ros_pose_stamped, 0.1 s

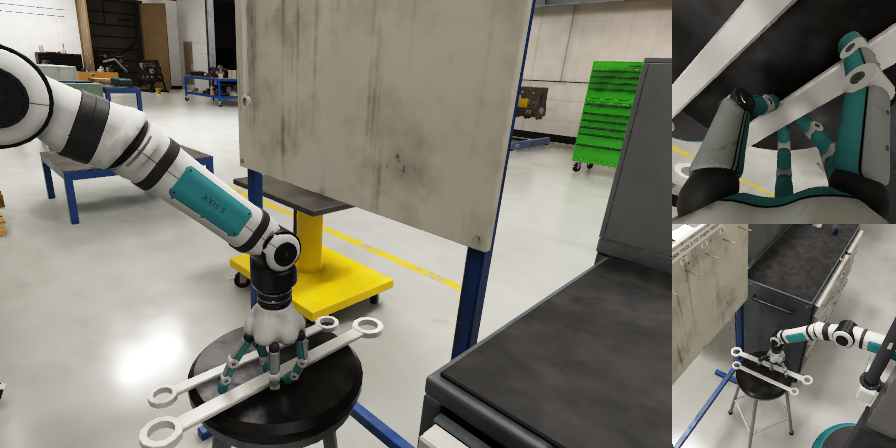R 121 683 683, 1 0 -100, 100 0 1, 28, tips 0 -23 147, 89 -29 145, 13 17 147, -13 18 146, -90 -29 145. Camera 680 305 1212, -70 64 -33, 66 75 4
pose: {position: {x: 0.1212, y: 0.6832, z: 0.6832}, orientation: {x: 0.707, y: 0.708, z: 0.003, w: 0.000}}
gripper: {position: 0.0280}
thumb: {thumb_x: 0.0000, thumb_y: -0.0227, thumb_z: 0.1469}
index: {index_x: 0.0889, index_y: -0.0294, index_z: 0.1449}
middle: {middle_x: 0.0133, middle_y: 0.0168, middle_z: 0.1469}
ring: {ring_x: -0.0128, ring_y: 0.0177, ring_z: 0.1457}
little: {little_x: -0.0896, little_y: -0.0292, little_z: 0.1450}

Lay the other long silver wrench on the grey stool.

pose: {position: {x: 0.1214, y: 0.6826, z: 0.6787}, orientation: {x: 0.707, y: 0.708, z: 0.003, w: 0.000}}
gripper: {position: 0.0124}
thumb: {thumb_x: -0.0010, thumb_y: 0.0027, thumb_z: 0.1317}
index: {index_x: 0.0895, index_y: -0.0286, index_z: 0.1445}
middle: {middle_x: 0.0150, middle_y: -0.0052, middle_z: 0.1373}
ring: {ring_x: -0.0173, ring_y: 0.0000, ring_z: 0.1387}
little: {little_x: -0.0895, little_y: -0.0293, little_z: 0.1450}
